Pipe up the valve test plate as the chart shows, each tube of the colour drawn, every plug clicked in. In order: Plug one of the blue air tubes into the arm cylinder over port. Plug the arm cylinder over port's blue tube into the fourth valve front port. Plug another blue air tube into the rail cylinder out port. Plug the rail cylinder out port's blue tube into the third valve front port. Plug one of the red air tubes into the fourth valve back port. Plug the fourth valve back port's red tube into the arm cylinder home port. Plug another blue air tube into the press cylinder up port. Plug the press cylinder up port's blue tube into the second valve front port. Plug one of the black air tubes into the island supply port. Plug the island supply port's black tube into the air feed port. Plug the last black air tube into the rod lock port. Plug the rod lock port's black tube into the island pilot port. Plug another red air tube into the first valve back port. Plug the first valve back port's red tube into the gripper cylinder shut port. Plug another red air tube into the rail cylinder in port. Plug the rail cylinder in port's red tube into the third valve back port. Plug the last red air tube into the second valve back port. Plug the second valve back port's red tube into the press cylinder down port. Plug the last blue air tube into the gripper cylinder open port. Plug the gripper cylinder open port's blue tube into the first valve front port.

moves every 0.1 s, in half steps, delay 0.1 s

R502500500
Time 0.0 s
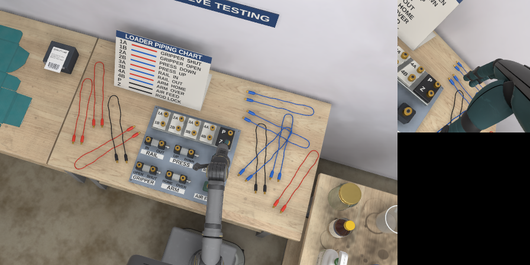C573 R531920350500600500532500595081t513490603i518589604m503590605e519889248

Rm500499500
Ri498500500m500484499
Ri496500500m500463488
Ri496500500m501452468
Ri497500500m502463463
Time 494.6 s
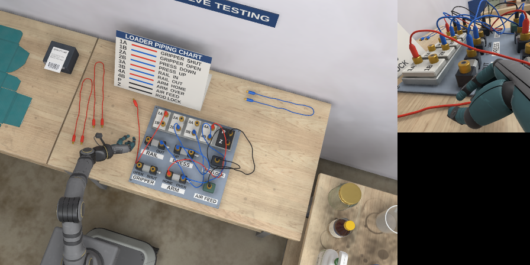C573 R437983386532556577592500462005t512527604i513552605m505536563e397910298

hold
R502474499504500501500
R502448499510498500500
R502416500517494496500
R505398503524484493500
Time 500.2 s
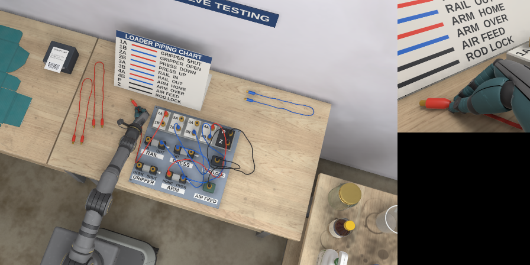C573 R443991423464555575590500543000t514534606i514546606m505536558e417932308

hold
Rm500500497
R500488498t500514496i503485495
R500464500t500513496i502486495m500500498
R502426500i501487495m500501499
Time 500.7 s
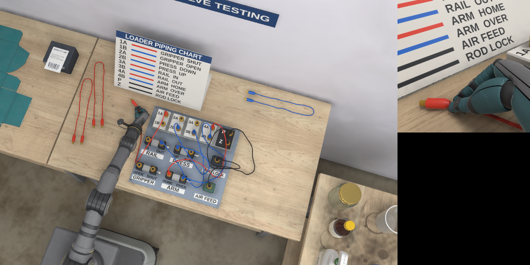C573 R443991423464555575590500543000t515534606i515546606m505537555e417932308

R500392500t499509497i498492497m500501500
R503364495495502497500m500500502
R503346488485502492500
R510346465470504487500m500500502
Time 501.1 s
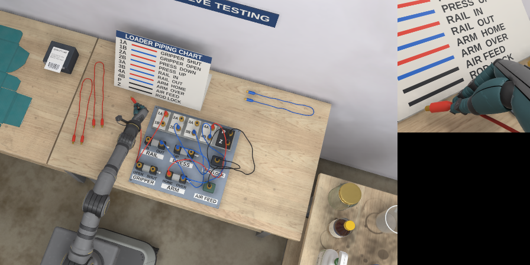C573 R443977423465556575590500543000t511534606i514543605m505537554e415925305

R518358434453508481500
R530384398444510476500m500500501
R539414372438512475500m500500501
R545444354438512475500
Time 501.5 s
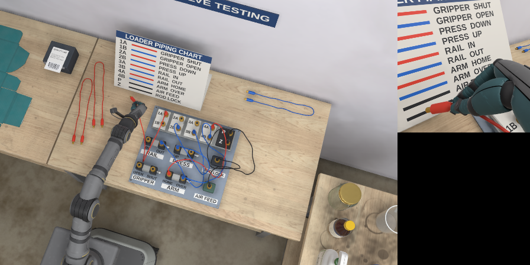C573 R445955415473573563592500540000t511534606i514543605m505537556e407913300

R546468349438512477500
R547484345440510477500t502511497e485448441
R547494345439510479500i501491497
R548498343439510479500m500500499
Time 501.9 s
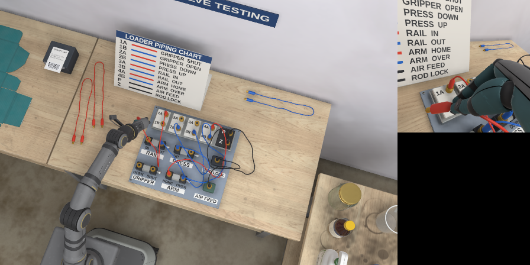C573 R452948390487592537594500534000t511534606i514543605m505537557e402903290

R547500345437510481500
R546502349433510480500
R545506354428512481500
R539528378432510482500
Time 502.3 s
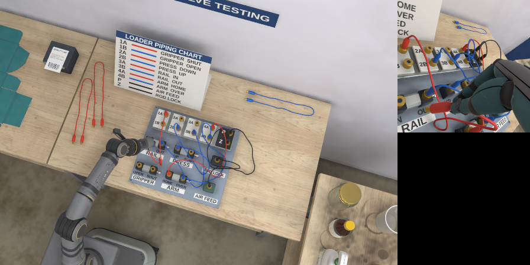C573 R460948365499600505596500528000t511534606i514543605m505537556e401897282

R528566416446508487500
R517590455463504491500
R507594481t502510497i501492497
R504570493
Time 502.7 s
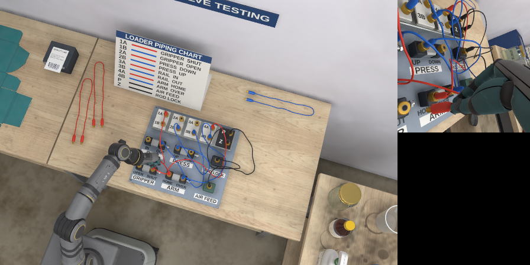C573 R466955347506596473597500524000t511534606i514543605m505537556e400898283

R501542496m500500501
hold
hold
hold
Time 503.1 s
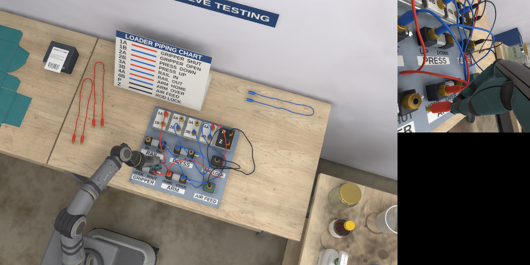C573 R466964346507595470597500523000t511534606i514543605m505537557e400899286

hold
R500498502519502505500
R497496503537502509500
R496496499553500513500
R498498493554500513500
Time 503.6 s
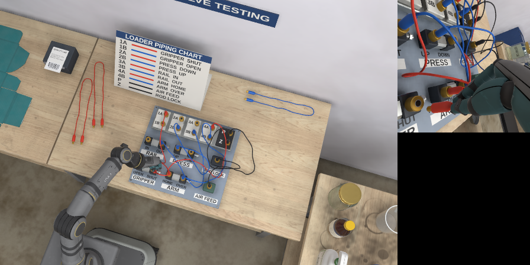C573 R466964347506597477597500523000t511534606i514543605m505537557e400898283

R500500492541500510500
hold
hold
hold
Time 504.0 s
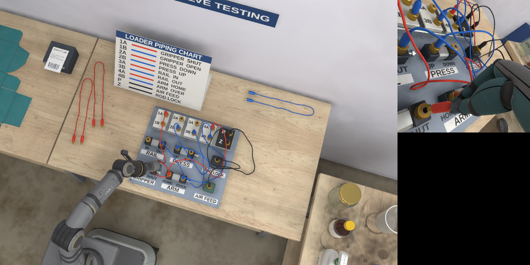C573 R465964347500600502597500523000t511534606i514543605m505537557e400893274

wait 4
R502502500
hold
hold
hold
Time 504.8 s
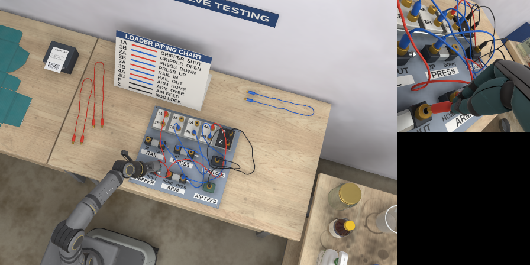C573 R465964347500600502597500523000t511534606i514543605m505537557e400893274

hold
R500500502
R498502501
R498504501
R500508502
R502510500
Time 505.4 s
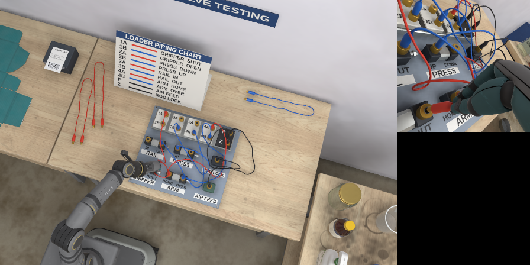C573 R465965347500600502597500523000t511534606i514543605m505537557e400893274

R502510500
R500508500
hold
R500504502
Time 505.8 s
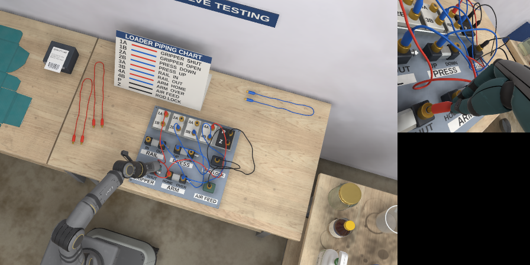C573 R465966347500600502597500523000t511534606i514543605m505537557e400894275

hold
R499504506496500499500
R496504509492500498500
R492504515488500497500
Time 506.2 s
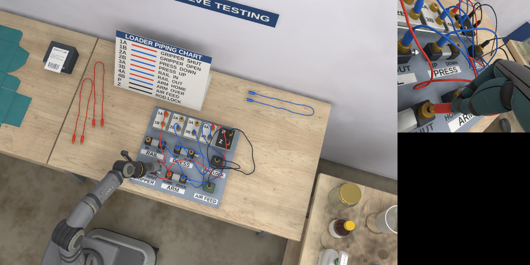C573 R465967347500600502597500523000t510536605i514540604m505537557e400894275

R490504514486500497500t503509498i501494498
R490504514486500497500m500500499
R493504513488500497500t504503499i500502501m500499500
R496502509492500498500t504503499m500499502
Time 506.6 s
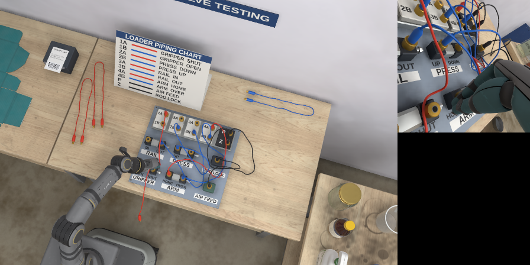C573 R463967349502600494597500523000t509534606i515540604m505537557e400895279

Rm500499504
Ri500499500m500500504
Rt503504499i500498500
Rt503505498i500498499
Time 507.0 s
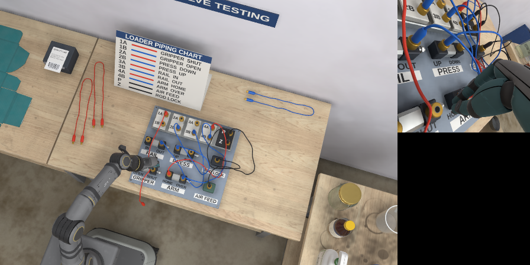C573 R463968350502600492597500523000t510534605i514542605m505536560e399896281

Rt503505499
Rt503502499i500501500
Rm500500501
hold
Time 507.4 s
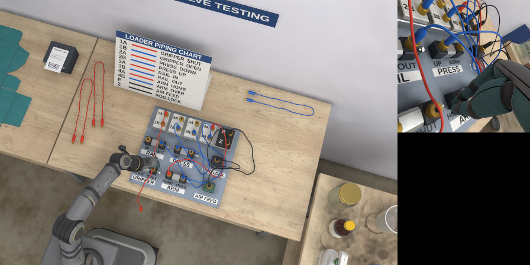C573 R463968350502600492597500523000t510533605i515540605m505536561e399896281

hold
Rt502503499
hold
Ri500503501
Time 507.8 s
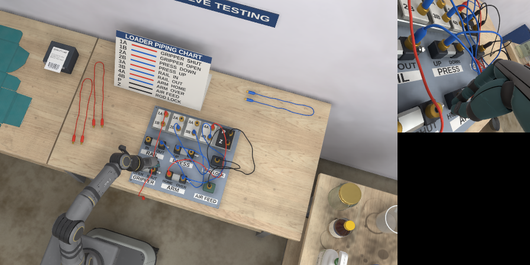C573 R463968350502600492597500523000t510533605i515540605m505536562e399896281

hold
Rt502504499i500502500
Rt502507498i500498499m500500499
Rm500500498
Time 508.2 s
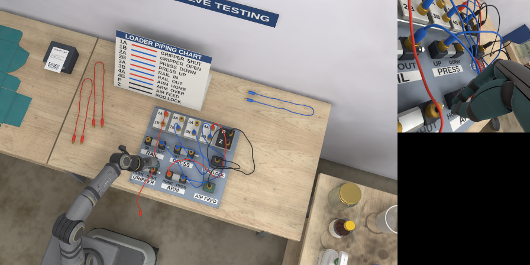C573 R463968350502600492597500523000t510533605i515542605m505536562e399896281

Rt502503499i500501500
Ri500502501m500501500
Rm500500501
Rt502504499i500501500
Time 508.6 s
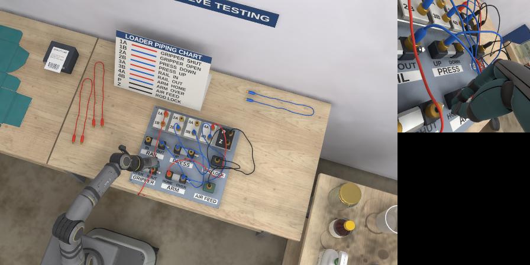C573 R463968350502600492597500523000t510533604i515541605m505537560e399896281

Rt502506499i501497499m500500499
Rm500500498
Rt502503499i500500499
Rt502502499i500502500m500499500
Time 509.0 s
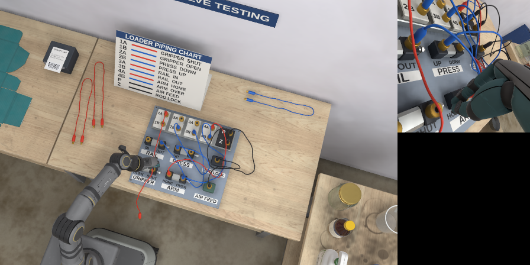C573 R463968350502600492597500523000t510534605i516541605m505537560e399896281

Rt502501499m500500501
Rt502502499m500500502
Rt502503499i500501500
Rt502504499
